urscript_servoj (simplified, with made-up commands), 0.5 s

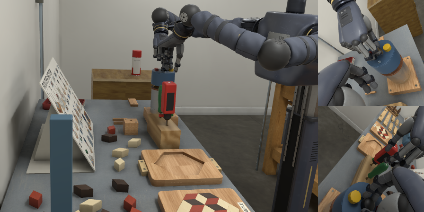R joints 82 56 -72 102 107 -69 -35, 513 -184 232, 3 0 -100, 21 98 1, 16, tips 15 30 124, 24 59 125, 6 62 125, -10 43 56, -22 42 51. L joints 85 18 -70 83 94 -72 -18, 541 -52 258, 0 0 -100, -15 99 0, 29, tips 15 -25 125, 24 -69 126, 6 -69 126, -10 -40 66, -21 -39 60. Torso joints 748. Base. Camera 1147 1190 509, -40 -87 -28, -92 39 7
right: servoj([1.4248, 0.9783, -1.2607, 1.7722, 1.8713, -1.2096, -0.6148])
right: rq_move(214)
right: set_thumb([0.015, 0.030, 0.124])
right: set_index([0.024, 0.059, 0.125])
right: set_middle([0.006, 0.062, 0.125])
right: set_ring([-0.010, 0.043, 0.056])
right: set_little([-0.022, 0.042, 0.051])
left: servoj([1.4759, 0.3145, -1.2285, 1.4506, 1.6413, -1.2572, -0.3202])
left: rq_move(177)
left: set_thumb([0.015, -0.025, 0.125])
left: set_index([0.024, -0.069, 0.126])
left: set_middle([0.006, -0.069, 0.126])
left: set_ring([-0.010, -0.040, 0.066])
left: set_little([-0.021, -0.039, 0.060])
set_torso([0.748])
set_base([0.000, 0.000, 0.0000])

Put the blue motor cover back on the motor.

right: servoj([1.4024, 0.9878, -1.2597, 1.7777, 1.8690, -1.1844, -0.6281])
right: rq_move(253)
right: set_thumb([0.015, 0.043, 0.120])
right: set_index([0.023, 0.053, 0.123])
right: set_middle([0.006, 0.055, 0.122])
right: set_ring([-0.010, 0.043, 0.055])
left: servoj([1.4758, 0.3151, -1.2284, 1.4517, 1.6412, -1.2570, -0.3198])
left: set_thumb([0.015, -0.025, 0.124])
set_base([0.000, 0.000, -0.0001])
